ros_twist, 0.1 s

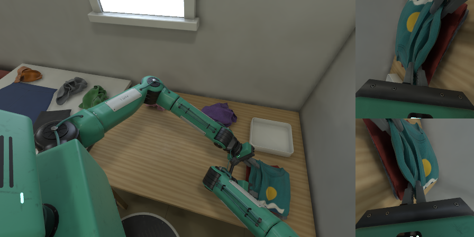R 609 -83 73, 65 -46 -60, 32 -55 77, 7. L 701 6 74, 46 -65 -60, -56 31 -77, 8. Base. Camera 258 -172 871, 27 58 -77, 88 -47 -5

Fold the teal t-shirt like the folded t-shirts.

right_twist: {linear: {x: -0.003, y: 0.017, z: -0.010}, angular: {x: 0.00, y: 0.00, z: 0.00}}
right_gripper: {position: 0.006}
left_twist: {linear: {x: -0.016, y: 0.016, z: -0.011}, angular: {x: 0.00, y: 0.00, z: 0.00}}
left_gripper: {position: 0.005}
cmd_vel: {linear: {x: 0.000, y: 0.000}, angular: {z: 0.00}}
